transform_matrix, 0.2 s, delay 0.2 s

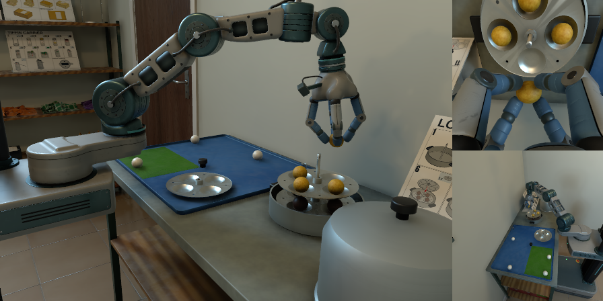R 630 -336 1017, 13 -8 -99, 71 70 4, 28, tips 0 -23 157, 25 0 156, 0 24 157, -23 0 157. Base. Camera -79 -905 1243, 54 79 -29, 83 -56 1
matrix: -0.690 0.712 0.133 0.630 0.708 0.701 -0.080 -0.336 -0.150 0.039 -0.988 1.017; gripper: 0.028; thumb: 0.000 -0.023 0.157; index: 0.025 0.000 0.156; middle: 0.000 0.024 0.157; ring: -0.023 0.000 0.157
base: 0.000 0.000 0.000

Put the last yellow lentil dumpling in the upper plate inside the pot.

matrix: -0.696 0.713 0.087 0.629 0.711 0.701 -0.055 -0.337 -0.100 0.023 -0.995 0.998; gripper: 0.013; thumb: 0.000 -0.020 0.156; index: 0.021 0.001 0.154; middle: 0.001 0.020 0.156; ring: -0.020 0.001 0.156
